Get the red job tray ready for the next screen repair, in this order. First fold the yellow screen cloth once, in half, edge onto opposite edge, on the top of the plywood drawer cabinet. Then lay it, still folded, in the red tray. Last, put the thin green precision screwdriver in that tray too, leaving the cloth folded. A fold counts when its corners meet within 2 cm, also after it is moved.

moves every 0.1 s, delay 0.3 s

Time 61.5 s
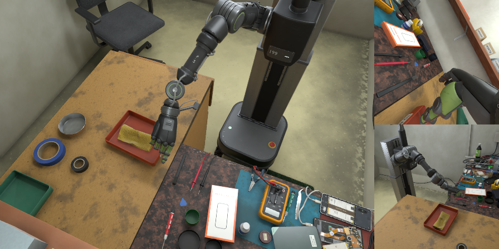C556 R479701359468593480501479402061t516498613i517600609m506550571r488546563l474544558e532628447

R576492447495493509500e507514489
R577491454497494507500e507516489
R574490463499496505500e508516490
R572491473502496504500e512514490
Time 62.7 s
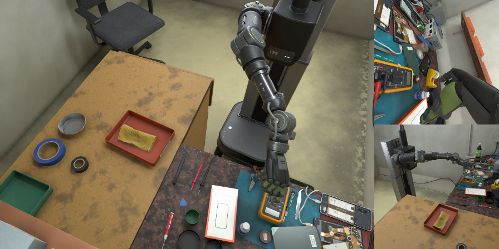C556 R560693323458587475529486405061t516498613i517600609m506550571r488546563l474544558e549645432

R529500511511493495500e504503499
R523500509509494496500e502502500
R517500507507495496500e499501500
R511500504505496497500e497500501
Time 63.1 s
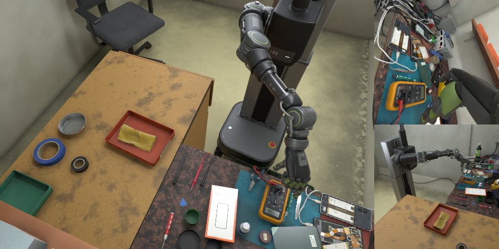C556 R575693329466593486538500407061t516498613i517600609m506550571r488546563l474544558e554648430

R506501501e496499501
Re495499501
hold
hold
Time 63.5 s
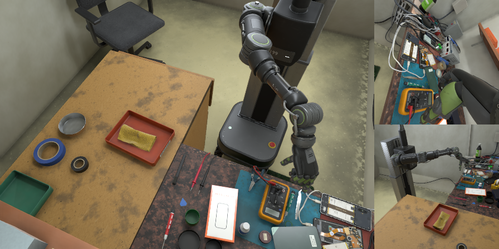C556 R581692333471595492544506410061t516498613i517600609m506550571r488546563l474544558e555649429

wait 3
R500501496
R500502496
hold
hold
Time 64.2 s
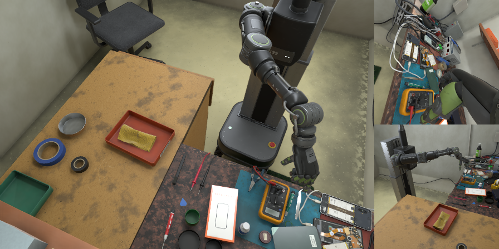C556 R581693333471595493544506410061t516498613i517600609m506550571r488546563l474544558e556650429

hold
R501502497
R501508497e496506501
R501517497e496515501
R500525497e495522501
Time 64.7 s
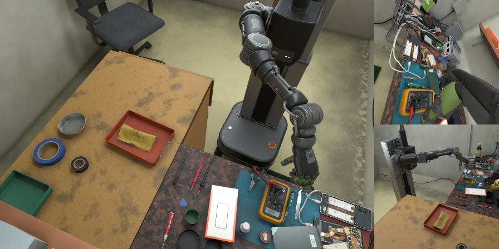C556 R581693333471595493544506410061t516498613i517600609m506550571r488546563l474544558e556650429

R500529497e494524501
R500532497e494525501
R500529497e494524501
R500524497e495521501
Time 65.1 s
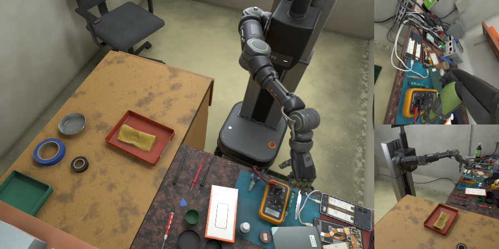C556 R581700333471595493544506410061t516498613i517600609m506550571r488546563l474544558e556655429

R501517497e496518501
Re496511501
hold
hold
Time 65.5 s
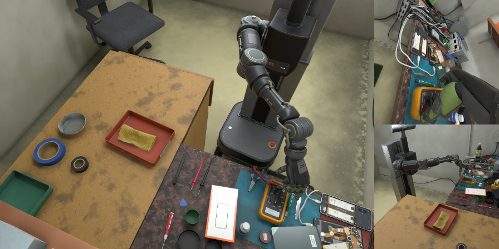C556 R581711333471595493544506410061t516498613i517600609m506550571r488546563l474544558e556668429

hold
hold
R502509500502503501500
R503517503503506502500
R503523503503505501500
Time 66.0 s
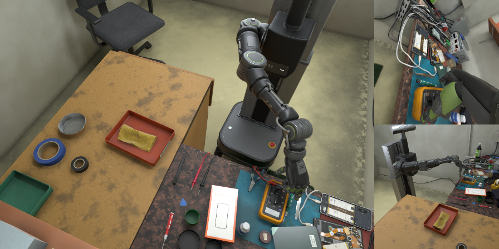C556 R581712333471595493544506410061t516498613i517600609m506550571r488546563l474544558e556669429

R500523502
R495518502501501500500
R490510504
R487504505
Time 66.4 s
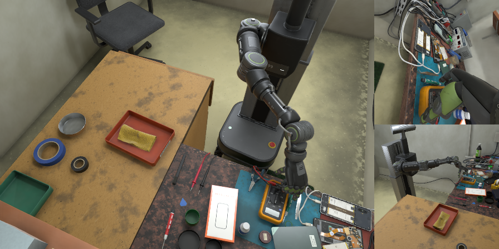C556 R582717334469595497539510408061t516498613i517600609m506550571r488546563l474544558e557670429

R485501506
R485502506
R487502505i499499500
R492502503
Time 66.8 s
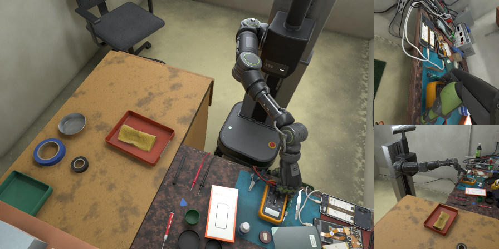C556 R579721337469595498538510408061t516498613i518601609m506550571r488546563l474544558e551670430

hold
Ri499500500
hold
hold
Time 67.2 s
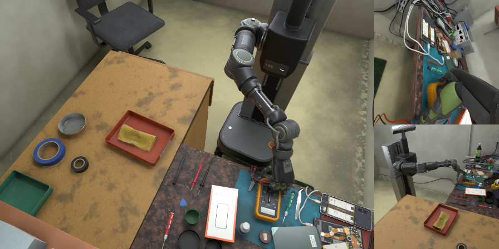C556 R574721339469595497538510408061t516498613i518600609m506550571r488546563l474544558e545669432

Ri499500500
R501499497500500500500t500503500
R504492494499497501500t500509499
R508485491497493502500t500511495
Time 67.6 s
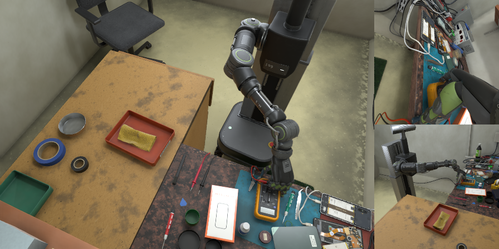C556 R574721340469595498538510408061t516498613i517601609m506550571r488546563l474544558e545669432

R513483487496489502500t501511490
R516486485495486503500t502513485
R516494483495484503500t502511488
R515501482494482503500t501510493e509511496
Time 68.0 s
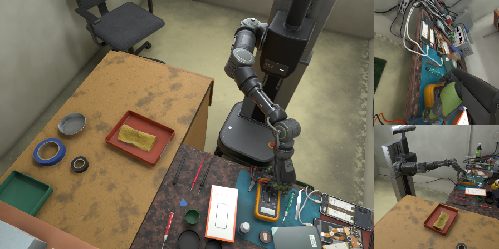C556 R575718338468595495542509410053t516506612i517600609m506550571r488546563l474544558e546668432

R516506481494482503500t500509497e512515496
R515508480493482504500t500510499
R514507482494484503500t501504498i501489503m500500499r500500499
R511506485496488502500t500498500i500498501m500500499r499500500
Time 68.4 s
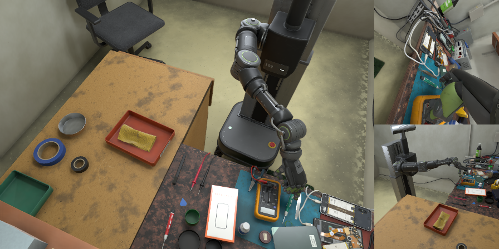C556 R582715331468592479563504422037t519522598i517600609m506550571r488546563l474544558e553672430

R506504490498493501500t500500501i500496501m499500500
Rt500500501i500495497m500500501r500500501
Ri502489490
Ri502489486
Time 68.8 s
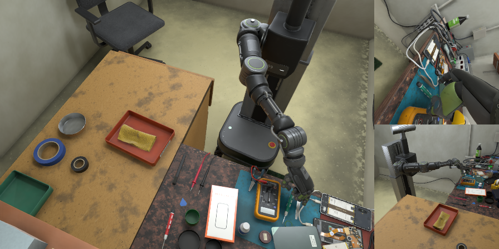C556 R586717326470590468576502435029t519527596i517594611m506550570r488546563l474544558e560675428

Ri502493489
Rt499502500i501491496
Rt499498500i501490499
Rt500498499i501494499m500500499
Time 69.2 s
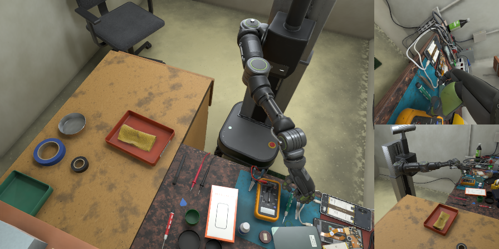C556 R587717325470589466577502437023t519527597i519583602m506550571r488546564l474544558e562676428

Rt502510495i502490496m500500498r500500498l500500499
Rt501500500i500497500m500500499r500500499l500500501
Rt500501501i500498501m500500501l500500501
Rt499499502m500500501r500500501
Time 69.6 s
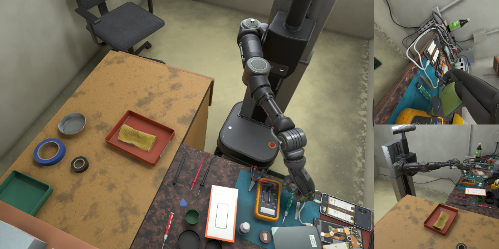C556 R587717325470589466577502437019t518527597i520573597m506550571r488546564l474544558e562676428

Rt499502500i500499500
R501504497t500507497i501492497m500500498r500500499l500500499
R501508496t500503500i500499500m500500501r500499500
R501511496t501508497i501493498m500500499r500500499
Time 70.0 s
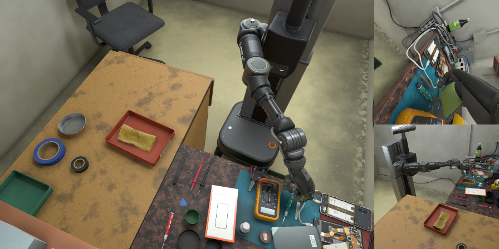C556 R587717325470589466577502436013t519530597i521569597m506550571r488546563l474544558e562676428

R501512496t500499502i500503502m500500501r500500501
R501509496i500503501l500500501
Ri499504501
hold
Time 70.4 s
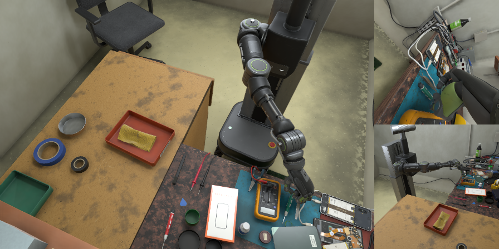C556 R587720325470589466577502437004t519537595i521564596m506550570r488546563l474544557e562677428

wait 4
R500501496
hold
hold
R501503496
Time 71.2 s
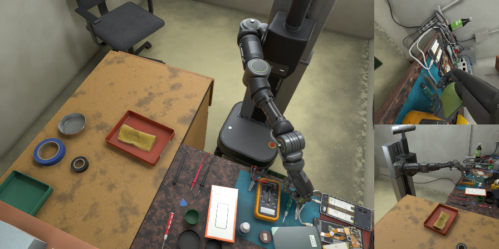C556 R587721325470589466577502436009t519534598i521568597m506550571r488546564l474544558e562677428

R501507496
R501511497499499500500
R500512497
R500511497
R501510496
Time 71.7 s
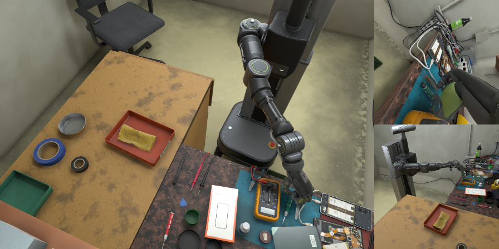C556 R587723325470589466577502437009t519534598i521568597m506550571r488546564l474544558e562678428

R501510497
hold
hold
R500502496
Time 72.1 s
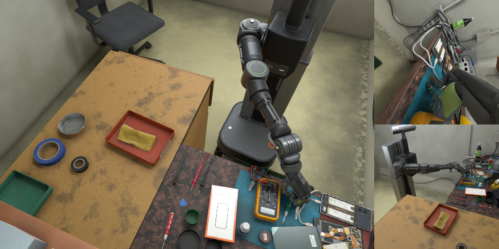C556 R587726325470589465578501437009t519534598i521568597m506550571r488546564l474544558e562680428

hold
hold
hold
hold
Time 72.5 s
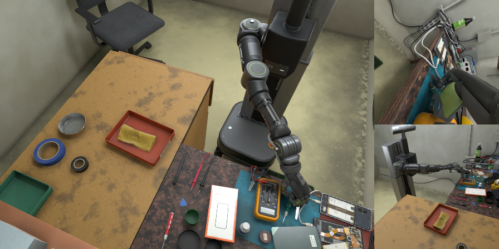C556 R587727325470589465578501437009t519534598i521568597m506550571r488546564l474544558e561680428

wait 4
R500503496t499499499
hold
hold
R500502496
Rt500499501i500500501
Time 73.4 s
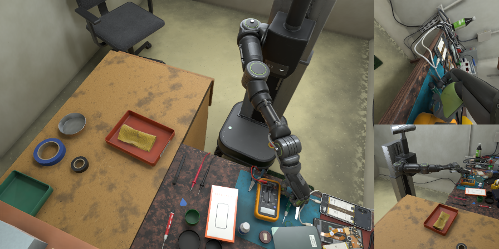C556 R587727325470589465578501437009t518534597i521567597m506550571r488546564l474544558e562680428

hold
Rt501504501i501495500
Ri501495499
Rt500504500i501495498
Ri501495499
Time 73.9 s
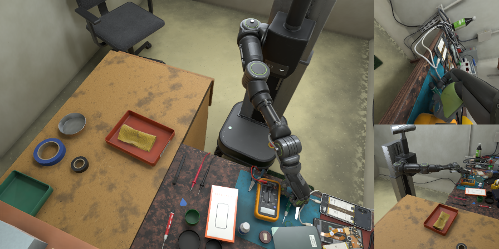C556 R587728325470589465578501437009t518533597i521567598m506550571r488546564l474544558e562680428

Ri501495499
Rt500497500i500499500
Rt501500498i500498498m500500499r500500499l500500499
R500503497t501503497i500497498m500499497r500500497l500500498
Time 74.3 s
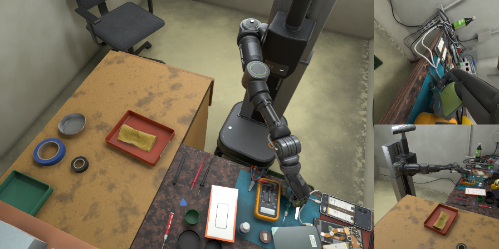C556 R587728325470589465578501437002t518537598i522561597m506550571r488546564l474544558e562680428

Rt501504498i501496498l501500498
Rm500500497l501500498
Rm500500497r500500498l501500498
Ri500497499r500500498l500500498
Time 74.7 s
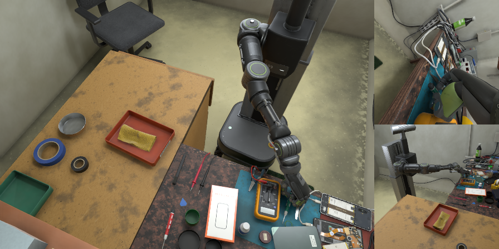C556 R587728325470589465578501437003t519536597i522560595m506550570r488546563l474544557e562680428

Rm500500497r500500498l500500498
hold
Rm500500498r500500498l500500498
hold
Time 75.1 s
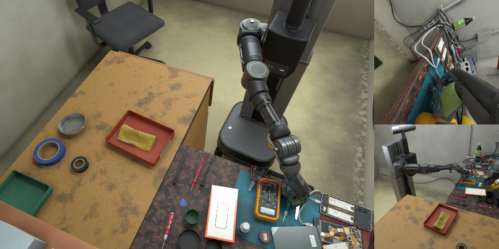C556 R587728325470589465578501437002t519536597i522560596m506549566r488546560l475544555e561680428

hold
R501499496
R501496496
R501493496
R501492497t500504498i500497499m500501499r500501499l500501500
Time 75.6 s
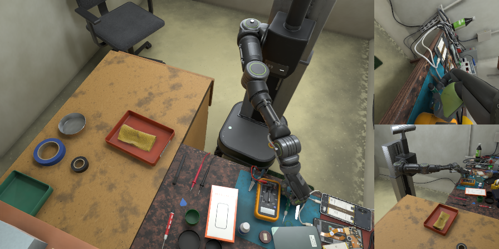C556 R587728325470589465578501437002t518536597i522560596m507549563r488546557l475544553e561680428

R501491498t500503499i500498500m500501500
R500489499m500500501r500501500
R500482499t500502500i500499499m500500502r500500501l500500501
R500478500t500502500i500498499r500500502
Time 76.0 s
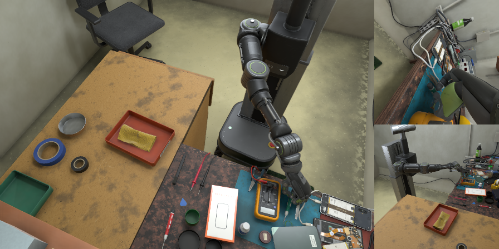C556 R587725325470589465578501437000t519538596i522557595m507550563r488547557l475544552e561679428

R501485500t500502500r500500501
Rt500502499i500498499
Rt500503499i500498499m500500499r500500499
Rl500500499
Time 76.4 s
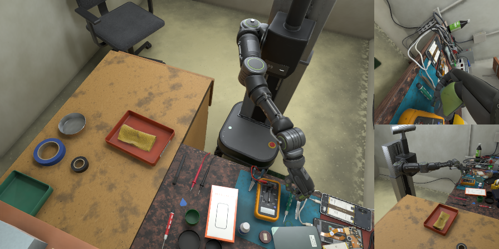C556 R587717326470589465578501437000t519541596i523556594m507550564r488547558l475544553e558675429

R501505496500501500500t500501500i500499500m500500501l500501500
R500510495500503500500t500498501i499504501r500499502l500500501
R500515494500505500500t500494501i499509502m500498504r500500503l500499504
R499517493500506500500t500494501i499509502m500498504r500500503l500499504
R499516493500505499500m500499503r500500502
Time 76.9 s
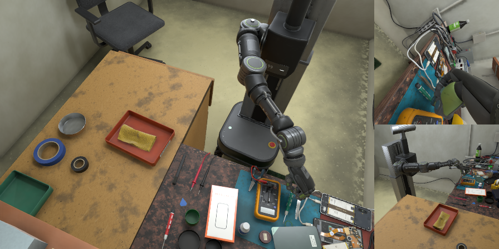C556 R587717326470589465577501436000t519542596i523556595m507550564r488547558l474545553e558675429

R500514495500504499500m500502503r500500503l500500502
R500512496
R501510496r500500502
R501510496
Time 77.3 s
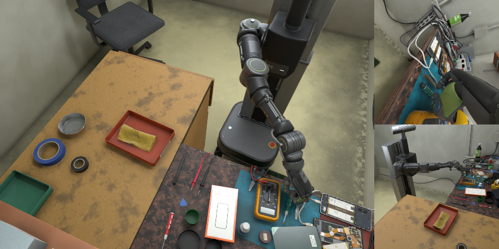C556 R587723325468589467573500432004t519536597i521564597m507548568r488547561l474544557e560677428

R501509496
R500507497
hold
hold
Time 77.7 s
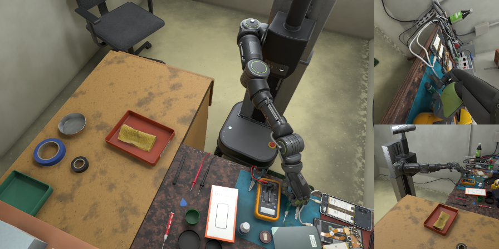C556 R587727325468589468571500430006t518535597i521565597m507550570r488547563l474544558e561679428

Ri499500500
hold
hold
R501502496
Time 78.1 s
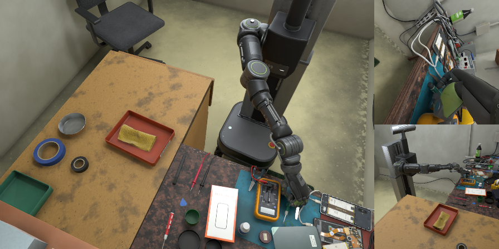C556 R586728325468589467572500430006t518535597i521565597m507550570r488547563l474544558e561679428

R501503496
Ri500501500
R500503497
hold
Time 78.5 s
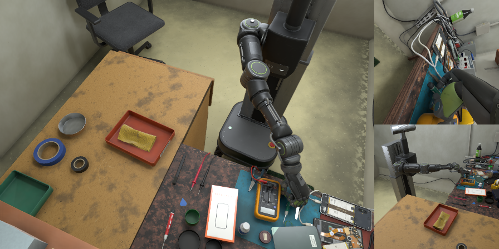C556 R586728325468589467572500430006t518535597i521565597m507550570r488547563l474544558e561679428

hold
hold
Rt500503501i500497500
Rt500504501i501496500
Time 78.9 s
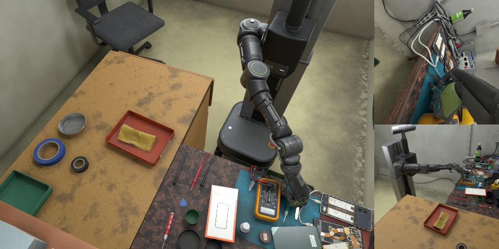C556 R586728325468589467572500430006t518536597i521566597m507550570r488547563l474544558e561680428

Rt500504500i501496499
Rt500500499i500499500
R501503496t500502498i500498499m500500499r500500499l500500499
Rt501503497i501497498m500500497r500500498l500500498
Rt501503498
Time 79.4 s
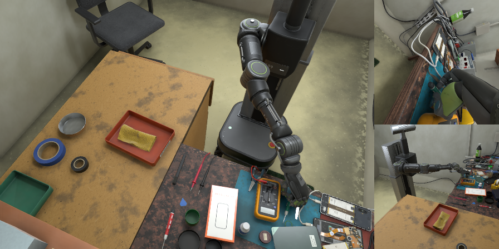C556 R586728325468589467572500430003t518538598i521564597m507550570r488547563l474544558e561679428

Ri500497499m500500497r500500498l500500498
Rt501503499m500500497r500500498l500500498
Rr500500498
Rm500500498r500500498l500500498
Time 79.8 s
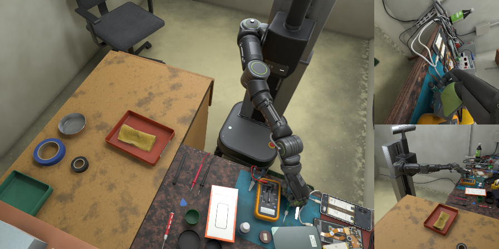C556 R586728325468589467572500430003t518538597i522564596m507550567r488547561l474544556e561680428

hold
Rm500500498r500500498l500501499
R501502496
R500500497
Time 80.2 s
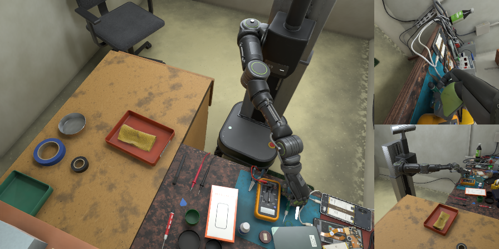C556 R587728325468589467572500430003t518538597i521563596m507550564r488547559l474544553e561680428

R500498497
R500496497t501504498i501497499r500501499l500500499
R500495497t500502499
R500494497i500499500m500500501r499500500l501500500
R500494497i500499500r500500501l500500501
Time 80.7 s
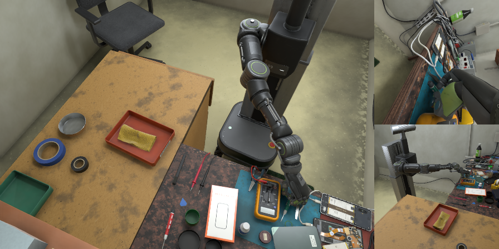C556 R586727325468589467572500430001t519539597i521563596m507550563r488547558l474545553e561679428

R501496497501500500500m500500502
Rt500501500i500498499r500500501l500500501
R501501497t500498501i500499500m500500503r500499503l500500502
Rt500503501i501496499m500500506r500499506l500499505
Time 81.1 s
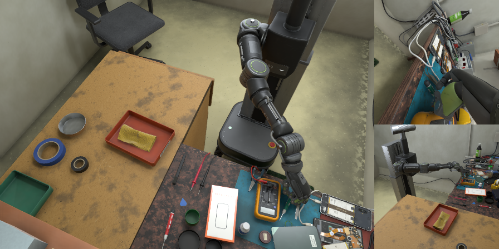C556 R586725325468589467572500430000t519540596i522561596m507550564r488547558l474545553e560678428

Rt500503501
Rt500504501
R501499497t500502500i499500500
R502493498501499500500t501505497i501495498m500500499r500500499l500500499
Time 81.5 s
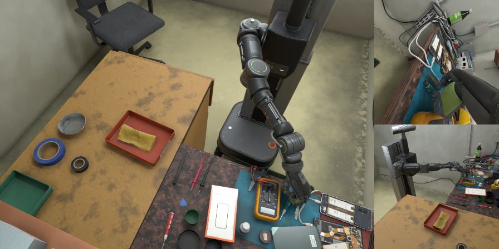C556 R586724325468589468572501430000t519541597i522559595m507550569r488546562l474544557e561677428

R503486498502498499500t502513490i502489493m500499497r500500497l500500498
R503481498502498499500t504517487i503486490l501500498
R504481498502498499500t503513491i502489493m500500497r500500498l501500498
R503484498t501507497i501492495m500500497r500500498l501500498
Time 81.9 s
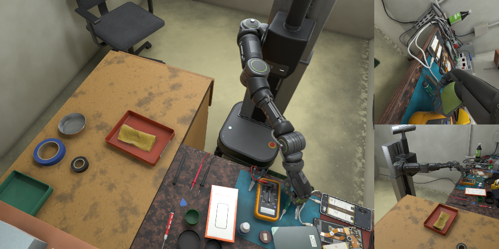C556 R587722325469589468572501431000t519544597i523557595m507550570r488546563l474544558e561677428

R502489498501499500500t500501500i501496497r500500498
R501495498501499500500t500498501i501499498m500500497r500500498l500500498
R501499497r500500498l500500498
hold
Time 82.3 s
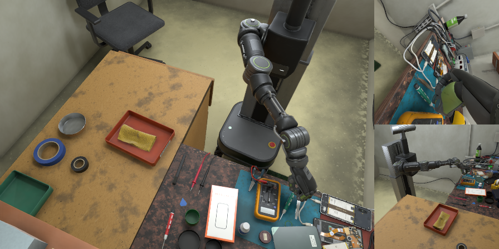C556 R588715326470590469574501432000t518546595i523557596m507550566r488546560l475544555e562674428

Rr500501499l499501500
Rm500500501r500501500l500501500
Rt500498503i499501503
Rt498487512i497513513m500500502r500500501
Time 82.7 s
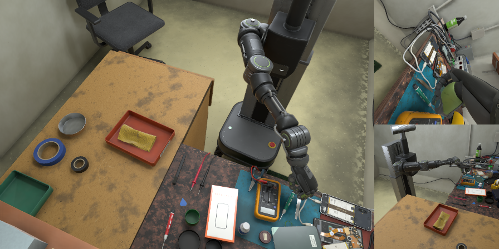C556 R588714326471591470574502433000t518544596i523557595m507550564r488547558l474544553e563673428

Rt496469517i496531516m500500504r500499502l500500501
Rt498460513i495539508m500500505r500499504l500499503
Rt501470506i497527501m500500505r500500504l500499503
Rt501482500r500500503l500500503
Rt500491499i499505499r500500502l499500502
Rt500495499
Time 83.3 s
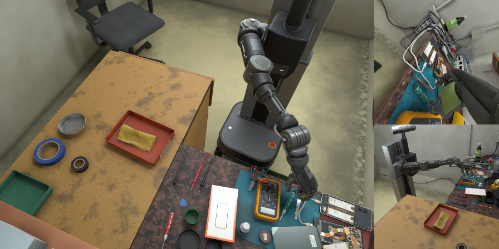C556 R588714326471591470574502433035t515517613i519586612m507550568r488546560l475544554e563673428

Rt500501500i500499500l500500501
Rt500509500i499494502
Rt500512500i499490502
Rt500511500i499488502
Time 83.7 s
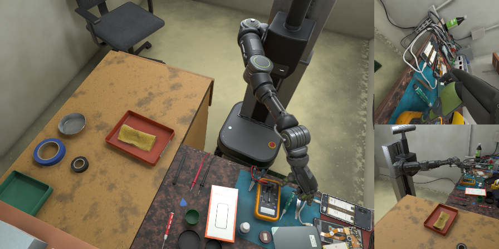C556 R588714326471591470574502433060t516498613i517599609m507550571r488546564l474544558e563673428

Rt500511500i500491502
Rt500511500i500494501
Rt500509500i501492501
Rt500508500i501492501
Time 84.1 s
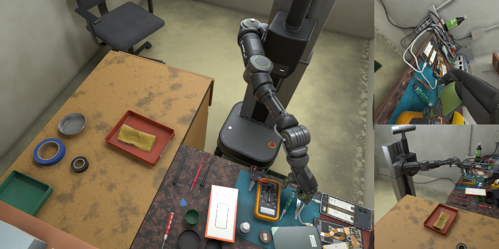C556 R588714326471591470574502433043t516509613i516589612m507550571r488546564l474544558e563673428

Rt500507500i501490501
Rt500509500i501489500
Rt500511500i501491500
Rt501508498i501494500m500500499r500500499
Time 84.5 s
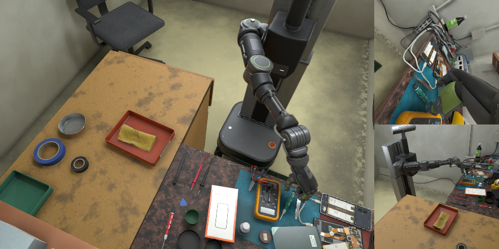C556 R588714326471591470574502433028t516521614i517579613m507550571r488546564l474544558e563673428

Rt500501500i500499500r499500500
Rt500502500i500499500
Rt501516495i502484497m500500499r500500499l500500499
Rt500501500i500499500m500500501r501500500l499500500
